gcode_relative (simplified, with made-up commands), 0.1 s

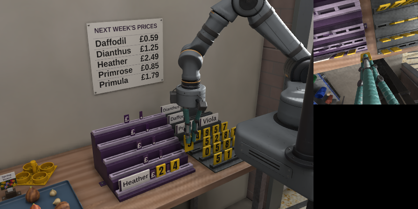R 379 148 136, 0 0 -100, 51 -86 0, 11. Base. Camera -351 718 623, 80 -48 -36, -52 -86 -2

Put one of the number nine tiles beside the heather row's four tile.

G91 G1 X0.7 Y4.0 Z-4.0 A0.0 B0.0 C0.0 S0.0
